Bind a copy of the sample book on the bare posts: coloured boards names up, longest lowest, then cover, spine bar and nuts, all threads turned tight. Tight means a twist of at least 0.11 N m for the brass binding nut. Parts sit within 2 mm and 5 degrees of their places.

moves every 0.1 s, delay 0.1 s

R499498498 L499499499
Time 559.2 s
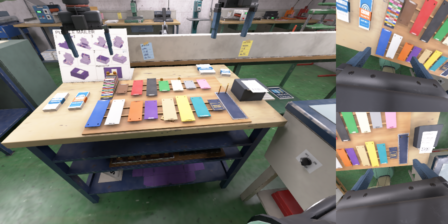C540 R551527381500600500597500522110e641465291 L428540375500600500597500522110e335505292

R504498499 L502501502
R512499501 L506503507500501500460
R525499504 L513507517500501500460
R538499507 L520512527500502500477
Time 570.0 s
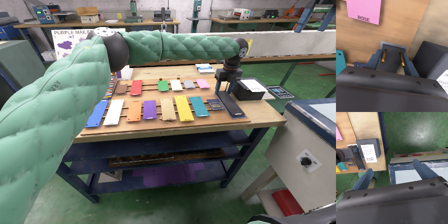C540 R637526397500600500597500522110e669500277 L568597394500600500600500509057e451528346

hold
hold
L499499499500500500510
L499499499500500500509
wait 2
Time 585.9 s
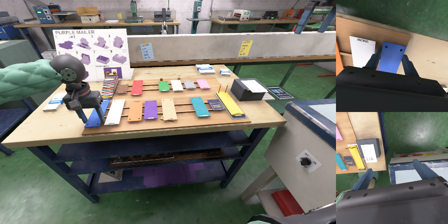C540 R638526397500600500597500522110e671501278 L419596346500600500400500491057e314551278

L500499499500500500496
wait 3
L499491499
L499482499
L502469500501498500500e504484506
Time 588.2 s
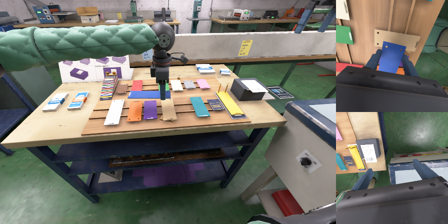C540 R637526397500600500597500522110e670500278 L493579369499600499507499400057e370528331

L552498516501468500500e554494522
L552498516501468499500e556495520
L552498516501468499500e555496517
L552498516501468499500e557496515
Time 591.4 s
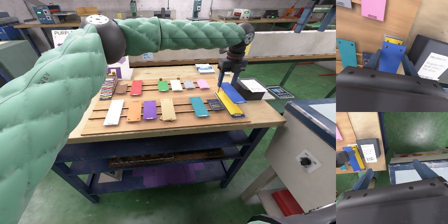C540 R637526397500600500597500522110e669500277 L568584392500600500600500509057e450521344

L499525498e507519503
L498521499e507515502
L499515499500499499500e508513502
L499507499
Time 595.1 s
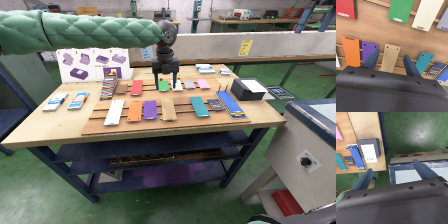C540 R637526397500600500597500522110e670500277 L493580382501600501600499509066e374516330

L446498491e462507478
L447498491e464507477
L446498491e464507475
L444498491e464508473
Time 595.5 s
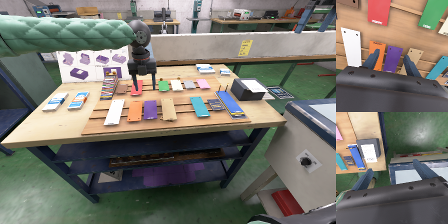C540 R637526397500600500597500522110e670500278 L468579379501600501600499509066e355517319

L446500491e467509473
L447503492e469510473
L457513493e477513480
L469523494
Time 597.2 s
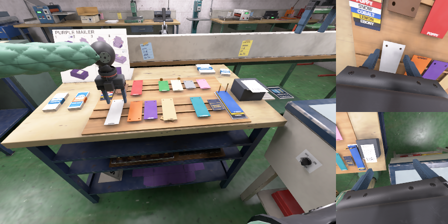C540 R638526397500600500597500522110e670500278 L435595375500600500600500508066e333529301

hold
hold
L499498499500500499488
hold
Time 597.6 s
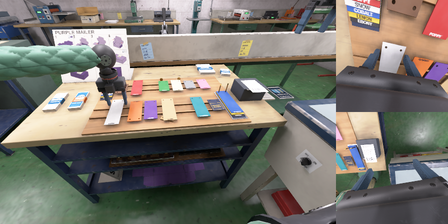C540 R638526397500600500597500522110e670501278 L435596375500600500600500508066e333530302

hold
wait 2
L500499499500500500496
hold
hold
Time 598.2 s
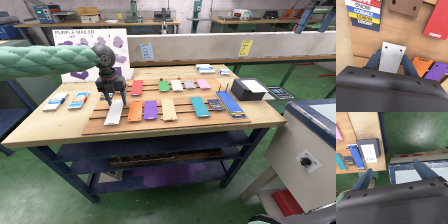C540 R638526397500600500597500522110e670500278 L435596375500600500600500508057e332530302

hold
L500492499e504495503
L502483499
L511472500
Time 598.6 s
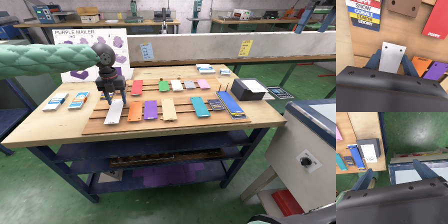C540 R638526397500600500597500522110e670500278 L436594375501600500600499508057e333529301

L522466502
L535469504
L544478505e535486531
L551485507e540487534
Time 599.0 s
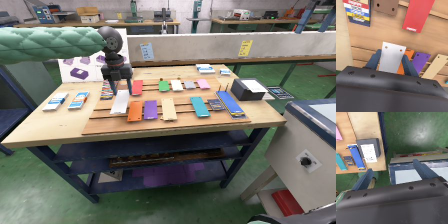C540 R638526397500600500597500522110e670500278 L445583376500600500600500508057e339522306

L551491507500500500500e542492534
L552496506e542497533
L551498506e542499531
L551498506e544500530
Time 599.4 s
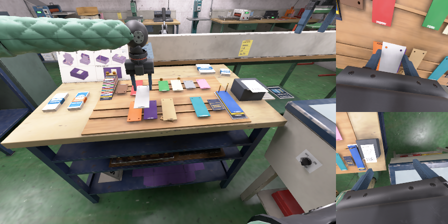C540 R638526397500600500597500522110e670500278 L470579379500600499600500508057e356517319

L552498506e547500529
L551499507e547502527
L551499507e548502525
L551498506e549502523
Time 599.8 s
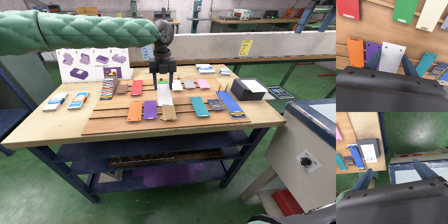C540 R637526397500600500597500522110e670500277 L493579383500600499600500509057e375516330

L552498506e552503522
L553499506e553504520
L551499506e552505517
L552499506e555507516
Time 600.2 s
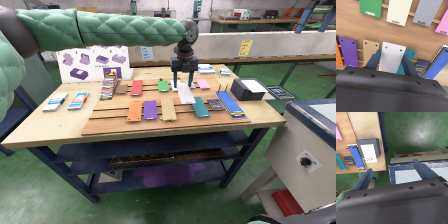C540 R637526397500600500597500522110e670500277 L516579385500600499600500509057e395515338

L552499507e556507514
L551499507e556506511
L551498506
L551498506
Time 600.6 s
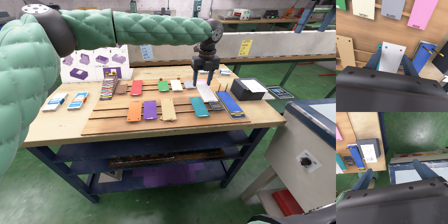C540 R637526397500600500597500522110e669500277 L536580388500600499600500509057e418516343

L551499507e560511505
L548499506e558509502
L542499505e552509500
L531500503
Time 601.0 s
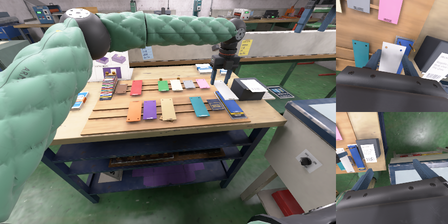C540 R637526397500600500597500522110e669500277 L558580391500600499600500509057e440518344

L518502502
L508503501
L502502500
hold
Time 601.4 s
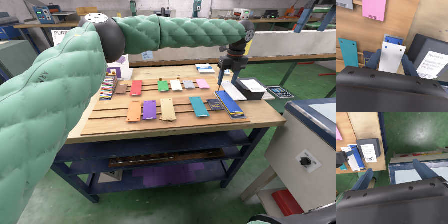C540 R636526397500600500597500522110e669500277 L568581393500600500600500509057e450520344

hold
hold
L499501498
L499504499
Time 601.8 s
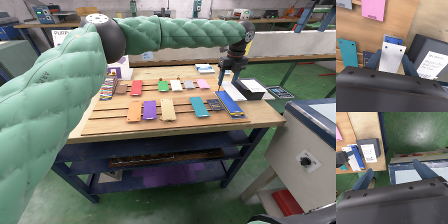C540 R637526397500600500597500522110e669500277 L568582393500600500600500508057e450520344

L499507499
L499511498
L499518498
L499523499e508516502
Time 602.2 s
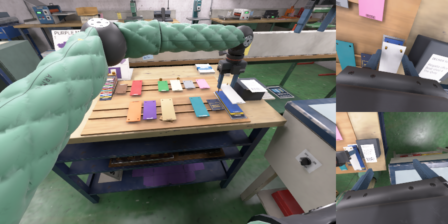C540 R637526397500600500597500522110e669500277 L568585393500600500600500509057e450523345

L499521499
L499514499
L499506499
hold
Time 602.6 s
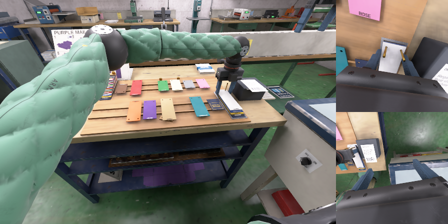C540 R637526397500600500597500522110e669499277 L568595392500600500600500508057e450526345

hold
L499499498500500500510
L499499498500500500509
hold
hold
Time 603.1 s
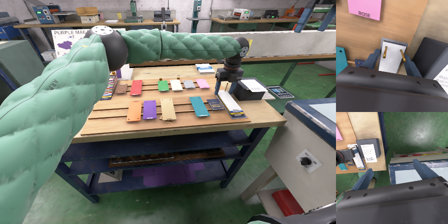C540 R637526397500600500597500522110e669500277 L568595392500600500600500508066e450527346

L499497499
L499491499
L499482499
L497471499
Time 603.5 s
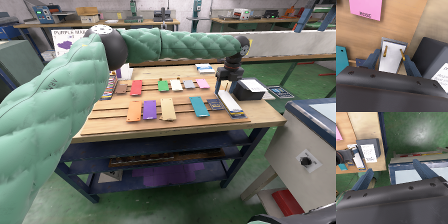C540 R637526397500600500597500522110e669500277 L568593392500600500600500508066e450526345

L493464500e504487497
L481471504
L468482507
L457492511
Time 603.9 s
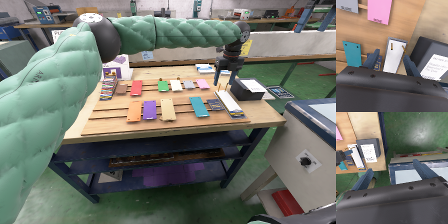C540 R636526397500600500597500522110e669500278 L562581394500600500600500508066e446520345

L450496513e465501501
L448498513
L448497512
L449499512
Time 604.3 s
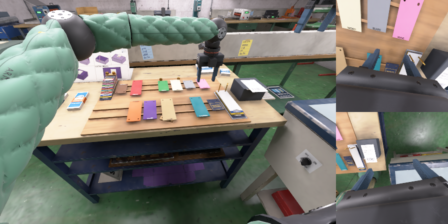C540 R637526397500600500597500522110e669500277 L541580400500600500600500508066e429519345

L448498513e467503497
L449499512
L447498513
L448498513
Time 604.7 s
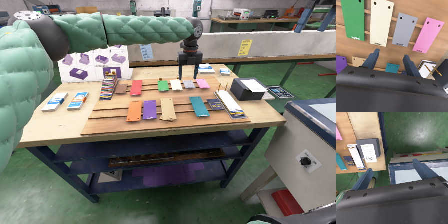C540 R637526397500600500597500522110e669500277 L519580406500600500600500508066e411519343

L447498513e470505494
L448499512e472504493
L449498512e474506493
L448498513e475507493
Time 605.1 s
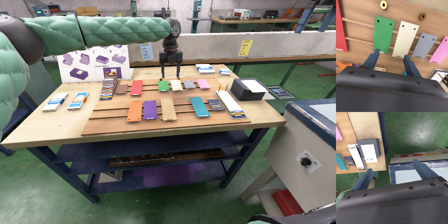C540 R637526397500600500597500522110e670500277 L497580413501600500600500508066e395520340

L448498513e476507493
L448499513e477508493
L447500513e479508493
L447501512
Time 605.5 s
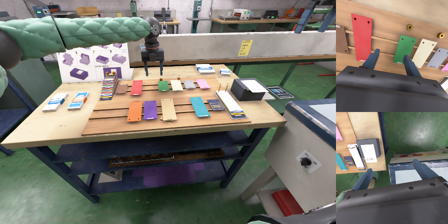C540 R637526397500600500597500522110e670500277 L475580419500600500600500508066e381522335

L449503512
L457511511
L464519509e490515498
L479520504e496511500
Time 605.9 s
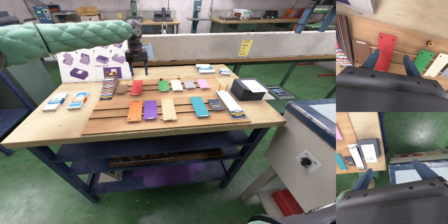C540 R637526397500600500597500522110e670500277 L455584425500600499600500508066e370525331

L491515501e501511503
L499509499
L500504499
L499500499
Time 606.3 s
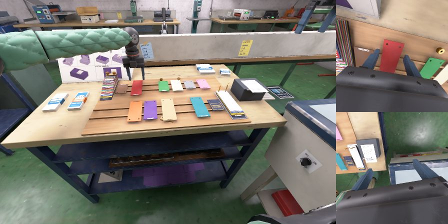C540 R638526397500600500597500522110e670501277 L451591426500600499600500508066e368529330

L499499499
hold
hold
L499504498
L499510498
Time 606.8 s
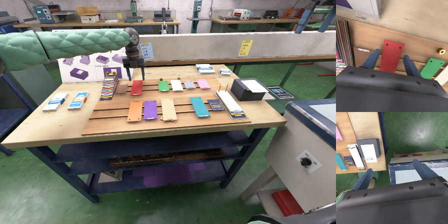C540 R638526397500600500597500522110e670501277 L451591426500600500600500508066e368529330

L499512499
L499509499
L499505498
hold
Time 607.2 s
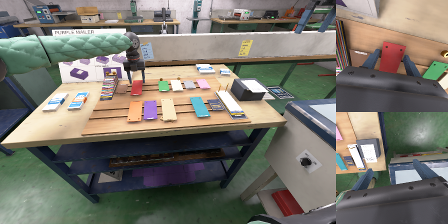C540 R638526397500600500597500522110e670500277 L451596426500600500600500508066e367532330

L500498499
L500498499501500500488
hold
hold
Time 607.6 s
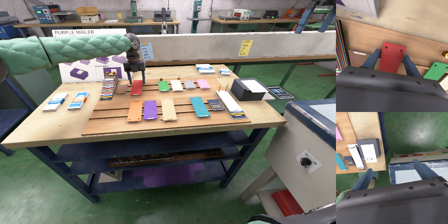C540 R638526397500600500597500522110e670501277 L451597426500600500600500508066e367532330

hold
hold
L499498499500500500496
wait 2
L500492499
L503483498
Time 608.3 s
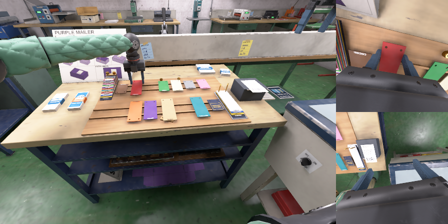C540 R638526397500600500597500522110e670501277 L451597426500600500600500508057e367532330

L511472495e513488505
L521467492e519484507
L534469490e525486510
L543477487e529492513
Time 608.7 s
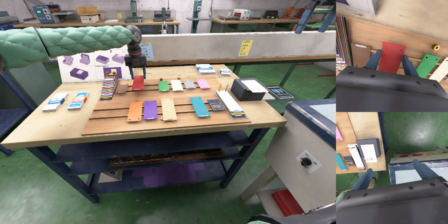C540 R638526397500600500597500522110e670501277 L454588425500600500600500508057e370526330

L547485486e531495514
L549491485e533498515
L551495485e534500515
L551497484e536501515
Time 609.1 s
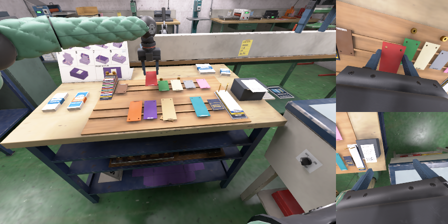C540 R637526397500600500597500522110e670500277 L473580420500600500600500508057e380521334

L551498484e538501515
L550499485e539502514
L550499486e540503513
L549499486e541504512
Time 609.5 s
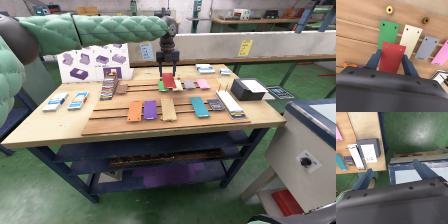C540 R637526397500600500597500522110e670500277 L496579413500600500600500509057e394519339

L550498485e542503511
L550498484e543503510
L550498485e545504509
L551498485e547505508
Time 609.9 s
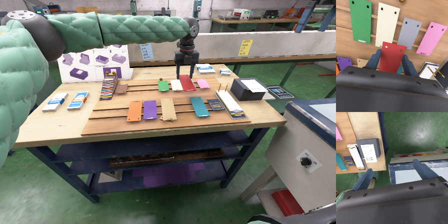C540 R637526397500600500597500522110e669500277 L520579406500600500600500508057e410519343

L551498484e549505507
L550499485e549505505
L550499485e549506503
L550498485e551507502
